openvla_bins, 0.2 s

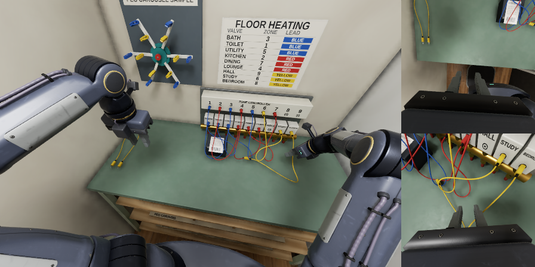R 436 95 742, -23 34 91, 88 -33 34, 26. L -189 25 478, 3 62 79, 98 12 -13, 32. Base. Camera 710, 0 -73 -69

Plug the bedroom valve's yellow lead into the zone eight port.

115 163 131 127 101 102 61 128 128 128 128 128 128 75 128 128 128
